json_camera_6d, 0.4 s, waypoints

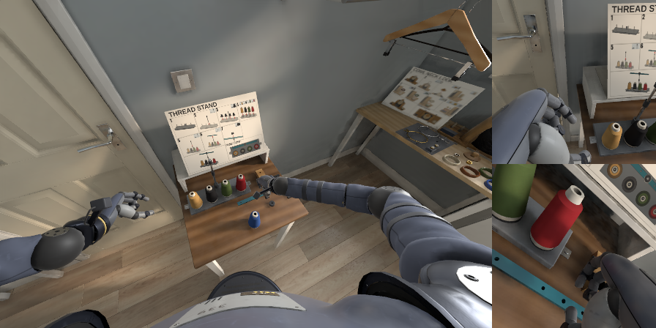R 84 141 835, 0 64 77, -41 -70 58, 16, tips 17 25 106, 17 69 107, 6 44 74, -10 40 66, -21 39 60. L -319 134 530, 47 26 84, 59 62 -52, 27, tips 15 -18 124, 15 -76 125, 6 -43 74, -10 -40 66, -21 -40 59. Base. Camera 766, 0 -63 -77
{"right": {"position": [0.084, 0.141, 0.835], "rotation": [-0.910, 0.321, -0.263, -0.415, -0.701, 0.580], "gripper": 0.016, "thumb": [0.017, 0.025, 0.106], "index": [0.017, 0.069, 0.107], "middle": [0.006, 0.044, 0.074], "ring": [-0.010, 0.040, 0.066], "little": [-0.021, 0.039, 0.060]}, "left": {"position": [-0.319, 0.134, 0.530], "rotation": [0.660, -0.739, -0.139, 0.587, 0.622, -0.518], "gripper": 0.027, "thumb": [0.015, -0.018, 0.124], "index": [0.015, -0.076, 0.125], "middle": [0.006, -0.043, 0.074], "ring": [-0.010, -0.040, 0.066], "little": [-0.021, -0.040, 0.059]}, "base": [0.000, 0.000, 0.000]}

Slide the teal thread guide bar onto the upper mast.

{"right": {"position": [0.083, 0.163, 0.862], "rotation": [-0.910, 0.321, -0.264, -0.415, -0.701, 0.579], "gripper": 0.016, "thumb": [0.017, 0.025, 0.106], "index": [0.017, 0.069, 0.108], "middle": [0.006, 0.044, 0.075], "ring": [-0.010, 0.040, 0.066], "little": [-0.021, 0.039, 0.060]}, "left": {"position": [-0.320, 0.134, 0.530], "rotation": [0.659, -0.739, -0.139, 0.587, 0.622, -0.518], "gripper": 0.027, "thumb": [0.015, -0.017, 0.124], "index": [0.015, -0.075, 0.125], "middle": [0.006, -0.043, 0.074], "ring": [-0.010, -0.040, 0.066], "little": [-0.022, -0.040, 0.059]}, "base": [0.000, 0.000, 0.000]}
